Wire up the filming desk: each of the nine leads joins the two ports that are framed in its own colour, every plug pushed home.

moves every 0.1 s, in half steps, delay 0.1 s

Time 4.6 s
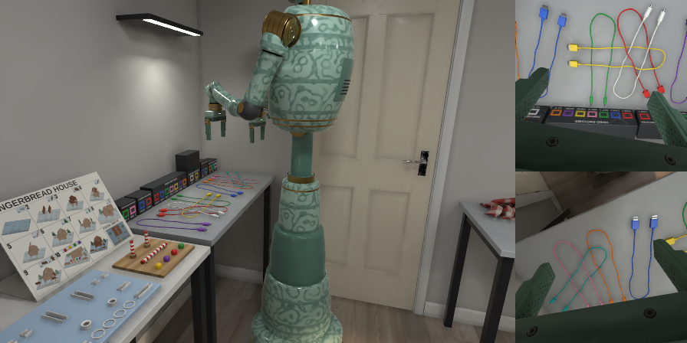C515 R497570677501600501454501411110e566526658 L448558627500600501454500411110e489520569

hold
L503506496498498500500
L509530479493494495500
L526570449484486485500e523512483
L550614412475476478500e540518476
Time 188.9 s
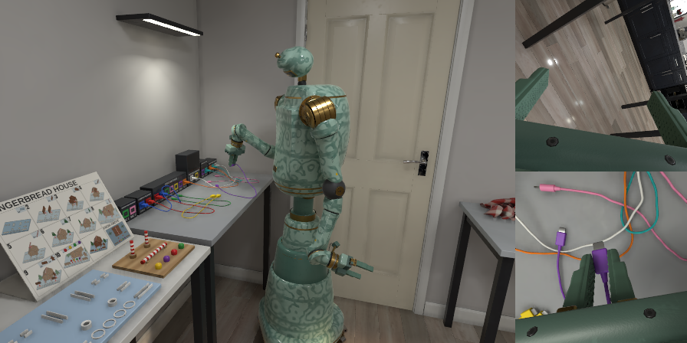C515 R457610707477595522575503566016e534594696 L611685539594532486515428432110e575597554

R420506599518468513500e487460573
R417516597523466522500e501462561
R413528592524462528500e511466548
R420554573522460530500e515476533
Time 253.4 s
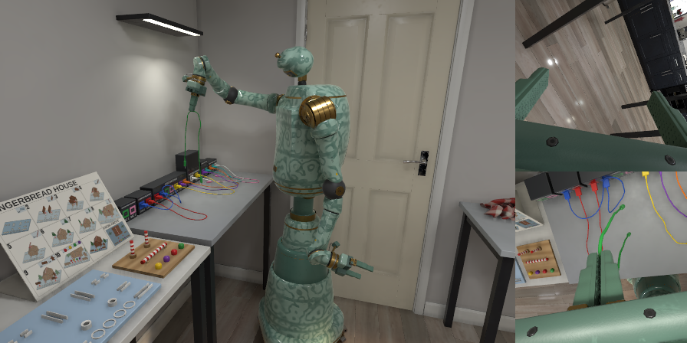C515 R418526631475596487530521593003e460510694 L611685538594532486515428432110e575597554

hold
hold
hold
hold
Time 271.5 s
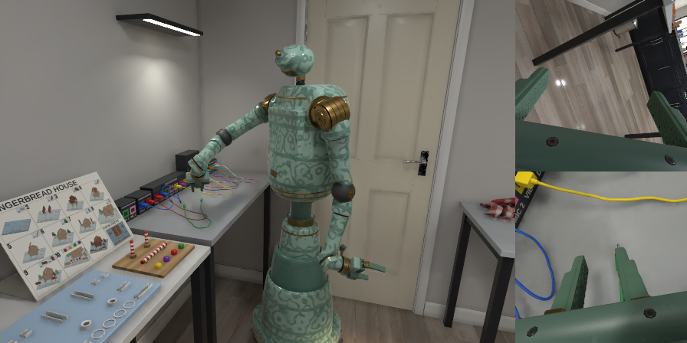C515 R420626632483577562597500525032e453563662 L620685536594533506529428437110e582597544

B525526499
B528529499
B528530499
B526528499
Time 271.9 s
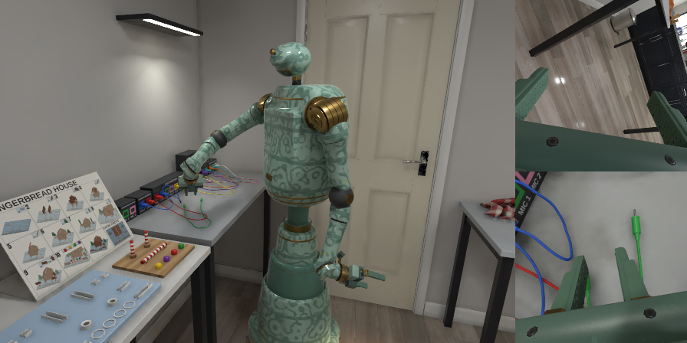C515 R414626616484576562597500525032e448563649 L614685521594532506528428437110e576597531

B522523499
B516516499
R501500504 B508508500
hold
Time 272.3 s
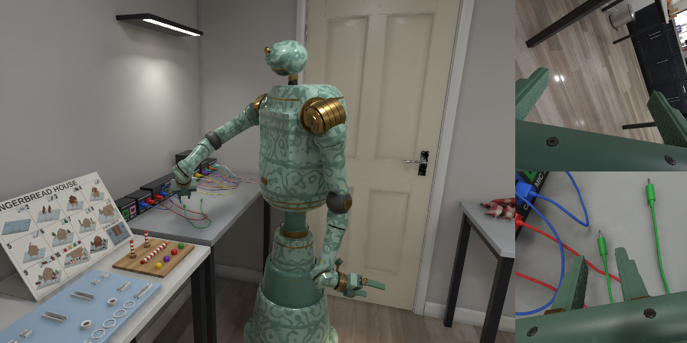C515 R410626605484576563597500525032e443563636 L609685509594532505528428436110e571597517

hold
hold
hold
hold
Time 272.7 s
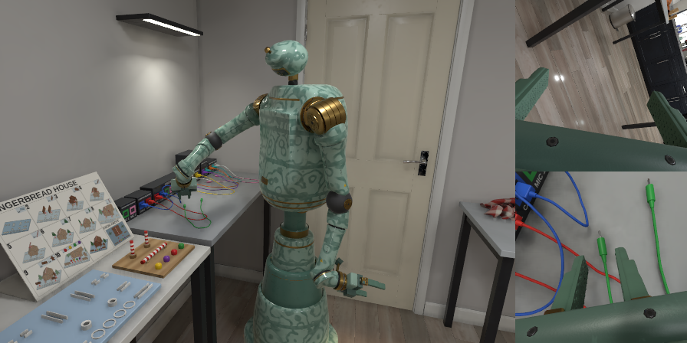C515 R410626605484576562597500525032e443563636 L609685509594532505528428437110e571597517

hold
R498516516500500500489
R491534531500502500500
R491542535
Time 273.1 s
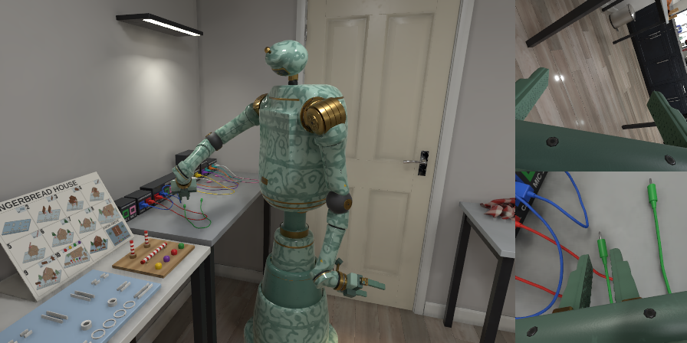C515 R409628607484576563597500525021e443564636 L609685509594532505528428437110e571597517

R494542529
R497536518
R499530508
R500520502
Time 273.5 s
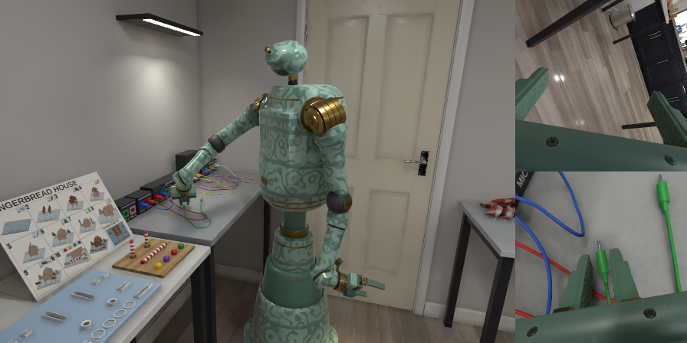C515 R408637613485576563597500524021e446568638 L609685509594532505528428437110e571597517

R500512500
R500506500
hold
hold
R500500500500502500479
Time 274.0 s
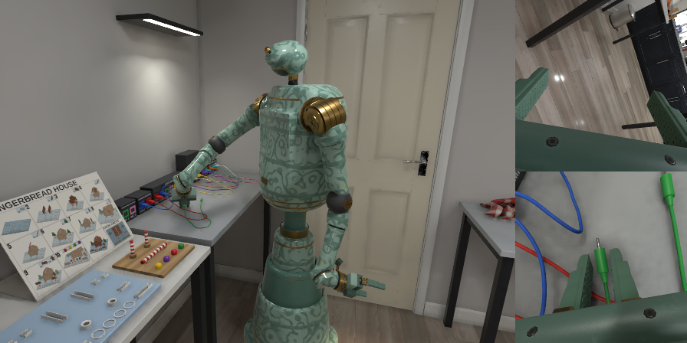C515 R408639613484576563597500524021e447569637 L609685509594532505528428437110e571597517

hold
hold
hold
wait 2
R504468501500496500500
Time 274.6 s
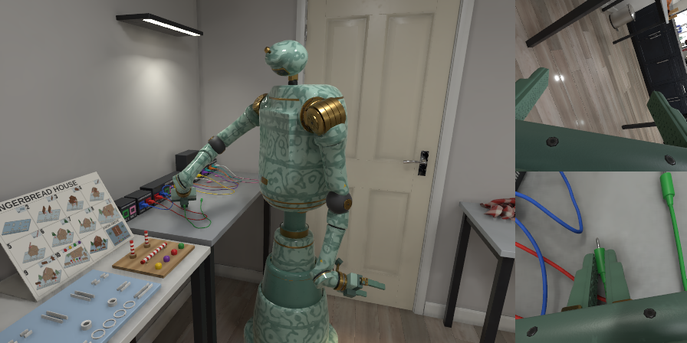C515 R408639613485576563597500523010e447569637 L609685509594532505528428437110e571597517

R502434500500490500500
R488408500501476496500
R472396498503460496500
R451406476498452500500
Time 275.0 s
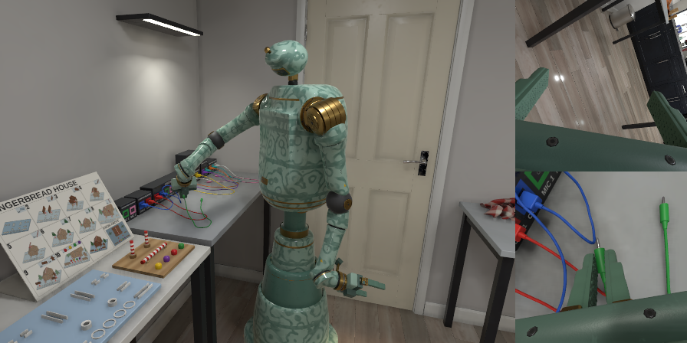C515 R406624613477577560593499537010e445564643 L609685509594532505528428437110e571597517

R433428451493450505500
R425458424486452512500
R426486404481458515500
R436502391482462513500
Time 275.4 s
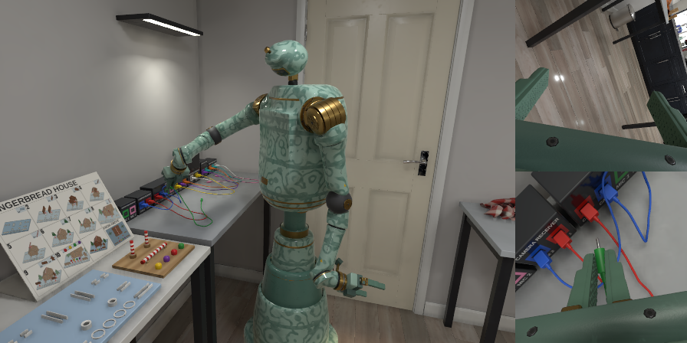C515 R392612600455578543575507566010e442558645 L609685509594532505528428437110e571597517

R449508385484464514500
R459516381486466512500
R465526383486466510500
R460548403490464511500
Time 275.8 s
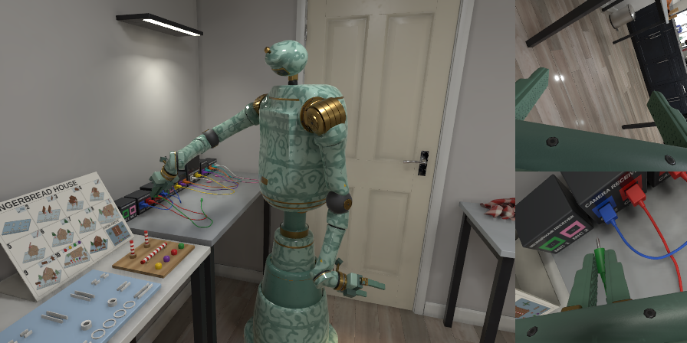C515 R381615575440577521554520581010e440560632 L609685509594532505528428437110e571597517

R454566430493462509500
R451562464495468507500
R451548493497478506500
R459528506500488502500
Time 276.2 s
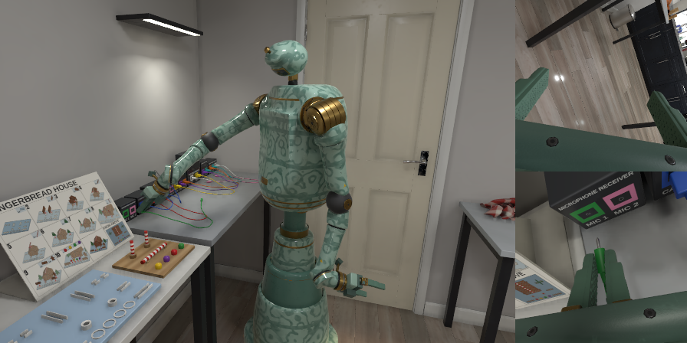C515 R371628563433574503533526591010e440562622 L609685509594532505528428437110e571597517

R469512507
R481502507
hold
hold
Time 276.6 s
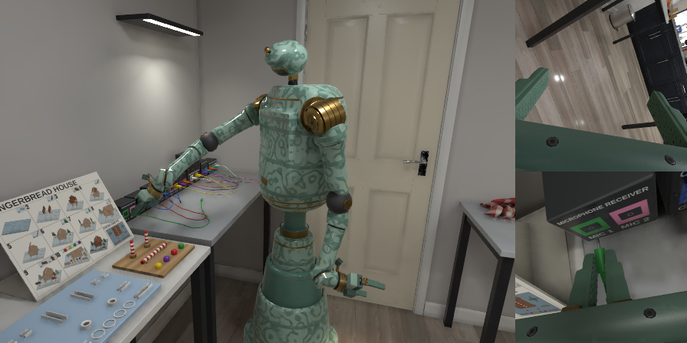C515 R365630565433574501529526592010e440562619 L609685509594532505528428437110e571597517

hold
R494500497500500502500
R489500494
R488500496
R490498500
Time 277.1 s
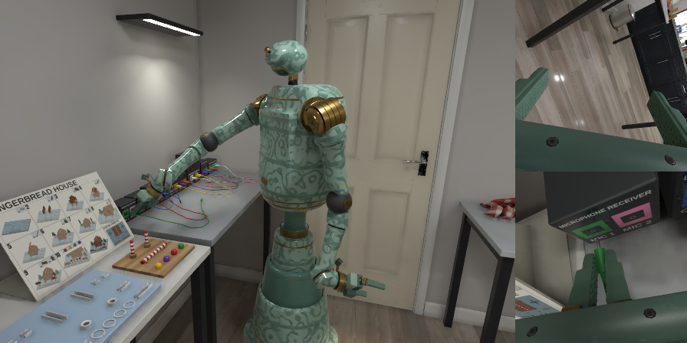C515 R363630564432574500529526592010e440562617 L609685509594532505528428437110e571597517

R491498503
R491500503
R490500502
R489498504
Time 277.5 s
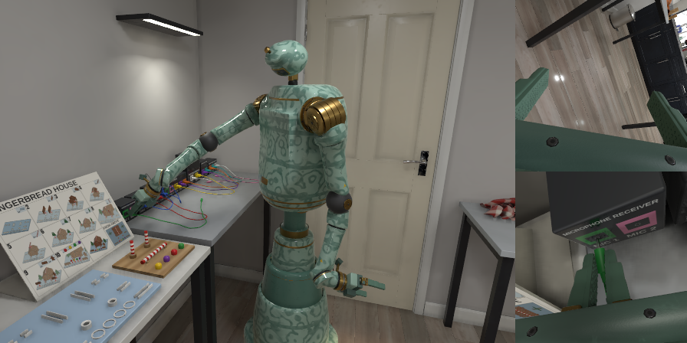C515 R361630564432574500529526592010e440561616 L609685509594532505528428437110e571597517

R493498503
hold
hold
R485498506
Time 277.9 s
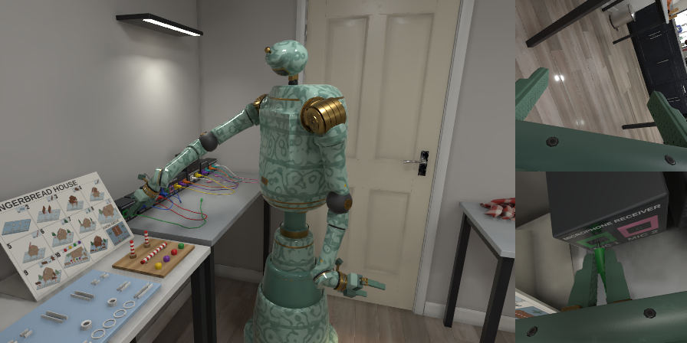C515 R361630565433574500529526592010e439561616 L609685509594532505528428437110e571597517

R476498509
R474498508
R472498508
R474498508
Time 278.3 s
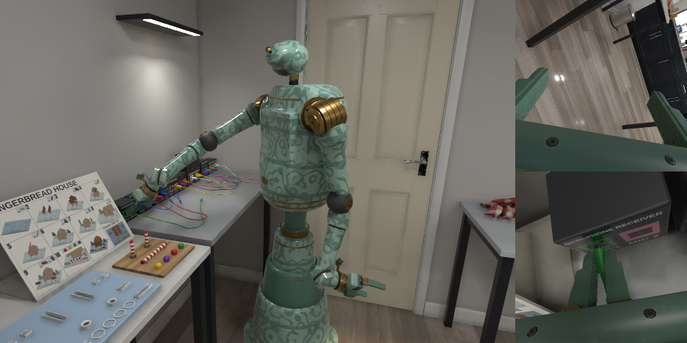C515 R359630565434575500529526592010e439561614 L610685509594533505528428437110e571597517

hold
R493498503
R502498500
R504498499
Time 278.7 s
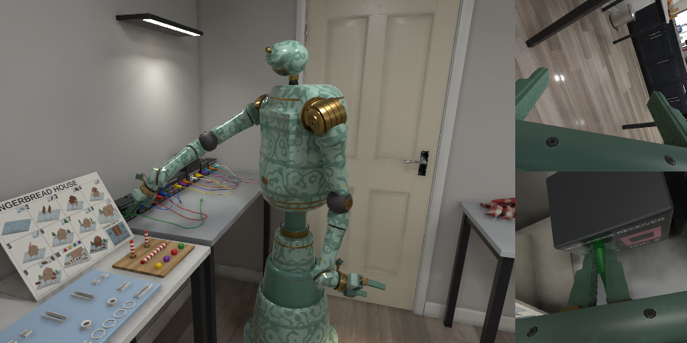C515 R358630565433575500529526592010e439560614 L609685509594532505528428437110e571597517

hold
hold
hold
R504498499500500500522
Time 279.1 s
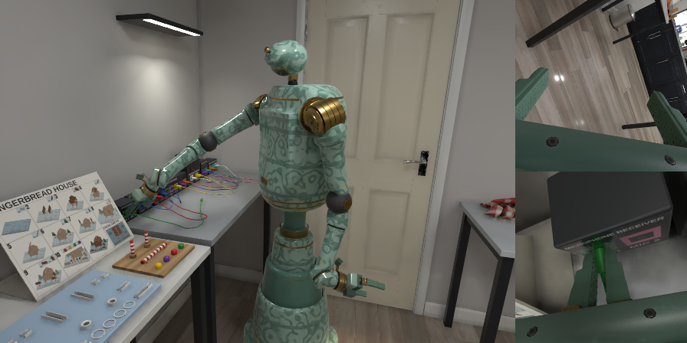C515 R358630565432574501529526592010e439561614 L609685509594532505528428437110e571597517

hold
hold
R500500502
hold
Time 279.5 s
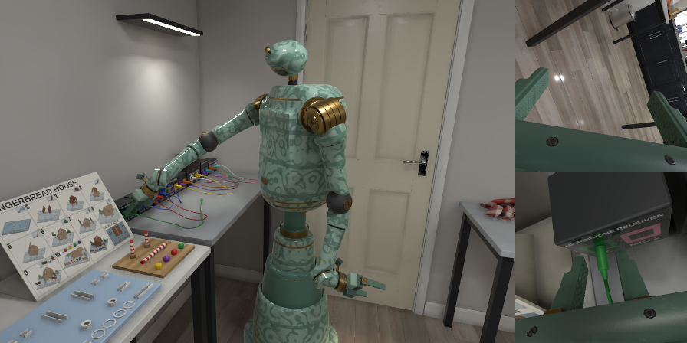C515 R359630565432574500529526592032e439561615 L609685509594532505528428437110e571597517

hold
hold
R527476498500502500500e492490527
R553452498502506500500
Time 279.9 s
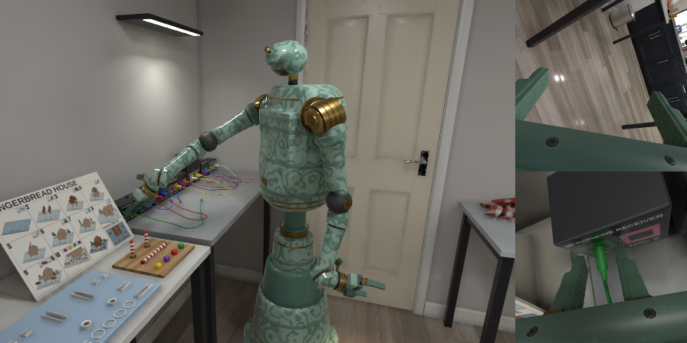C515 R359630565432574501529526592032e439561615 L609685509594532505528428437110e571597517

R568438508504520499500
R573438525507536497500
R572458557509542495500
R567482589509542493500
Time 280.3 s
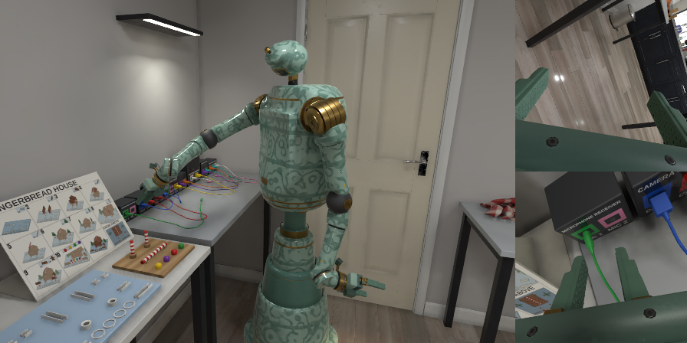C515 R374617569434574515546523586032e438559624 L609685509594532505528428437110e571597517

R565496607509540493500
R566502609507536493500
R571504604507536493500e521508562
R576504599507538493500
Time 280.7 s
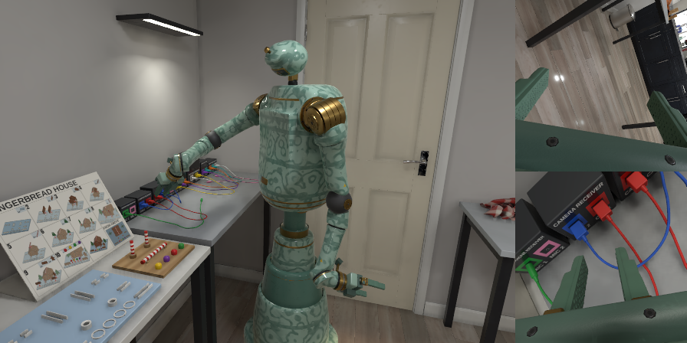C515 R388617591445576536569516571032e442562636 L609685509594532505528428437110e571597517

R583504593507538493500
R587504590507538491500
R592504585505538491500
R597506577505538491500e509474548
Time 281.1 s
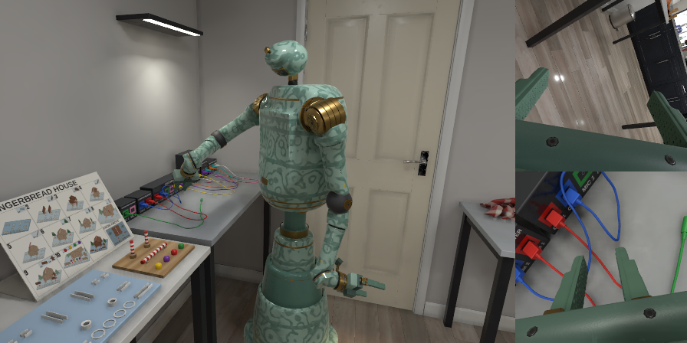C515 R407617611461576552586510550032e448564649 L609685509594532505528428437110e571597517

R594514571505544491500e491454535
R583522563506548489500e488458523
R553532540504540488500
R520538515501530492500
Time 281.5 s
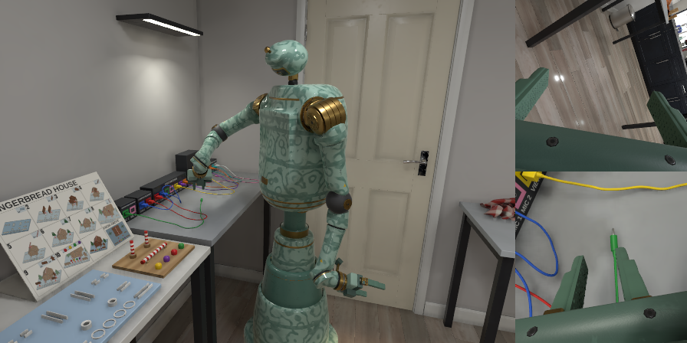C515 R425621625484576562598503521032e448557657 L609685509594532505528428437110e571597517

R506526501501516496500
hold
hold
hold
R497516518500500498489
